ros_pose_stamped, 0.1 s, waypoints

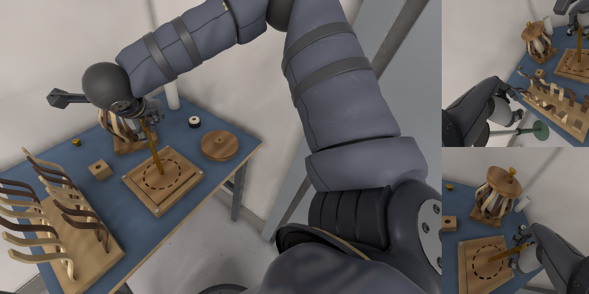R 531 -125 216, 0 0 -100, 84 -54 0, 26, tips 15 27 124, 24 67 125, 6 67 125, -10 40 66, -21 39 60. L 489 211 311, 0 0 -100, -95 32 0, 11, tips 15 -29 124, 15 -65 125, 6 -44 74, -10 -40 66, -22 -39 60. Base. Camera 113 -49 570, 53 -42 -73, -62 -79 0
right_pose: {position: {x: 0.5308, y: -0.1247, z: 0.2161}, orientation: {x: 0.876, y: 0.482, z: -0.001, w: 0.000}}
right_gripper: {position: 0.0256}
right_thumb: {thumb_x: 0.0151, thumb_y: 0.0265, thumb_z: 0.1242}
right_index: {index_x: 0.0240, index_y: 0.0671, index_z: 0.1252}
right_middle: {middle_x: 0.0062, middle_y: 0.0671, middle_z: 0.1249}
right_ring: {ring_x: -0.0096, ring_y: 0.0400, ring_z: 0.0659}
right_little: {little_x: -0.0214, little_y: 0.0393, little_z: 0.0596}
left_pose: {position: {x: 0.4895, y: 0.2111, z: 0.3106}, orientation: {x: -0.581, y: 0.814, z: -0.001, w: 0.001}}
left_gripper: {position: 0.0107}
left_thumb: {thumb_x: 0.0148, thumb_y: -0.0287, thumb_z: 0.1240}
left_index: {index_x: 0.0152, index_y: -0.0650, index_z: 0.1254}
left_middle: {middle_x: 0.0062, middle_y: -0.0438, middle_z: 0.0743}
left_ring: {ring_x: -0.0097, ring_y: -0.0402, ring_z: 0.0658}
left_little: {little_x: -0.0216, little_y: -0.0390, little_z: 0.0598}
base: {forward: 0.0000, left: 0.0000, turn_left: 0.000}

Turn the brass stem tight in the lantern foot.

right_pose: {position: {x: 0.5315, y: -0.1245, z: 0.2158}, orientation: {x: 0.876, y: 0.483, z: 0.000, w: 0.000}}
right_gripper: {position: 0.0255}
right_thumb: {thumb_x: 0.0151, thumb_y: 0.0266, thumb_z: 0.1242}
right_index: {index_x: 0.0237, index_y: 0.0675, index_z: 0.1255}
right_middle: {middle_x: 0.0062, middle_y: 0.0670, middle_z: 0.1248}
right_ring: {ring_x: -0.0097, ring_y: 0.0400, ring_z: 0.0659}
right_little: {little_x: -0.0212, little_y: 0.0394, little_z: 0.0596}
left_pose: {position: {x: 0.4902, y: 0.2110, z: 0.3102}, orientation: {x: -0.581, y: 0.814, z: -0.001, w: 0.001}}
left_gripper: {position: 0.0108}
left_thumb: {thumb_x: 0.0148, thumb_y: -0.0286, thumb_z: 0.1240}
left_index: {index_x: 0.0149, index_y: -0.0658, index_z: 0.1249}
left_middle: {middle_x: 0.0061, middle_y: -0.0436, middle_z: 0.0741}
left_little: {little_x: -0.0214, little_y: -0.0390, little_z: 0.0599}
base: {forward: -0.0003, left: 0.0000, turn_left: 0.000}
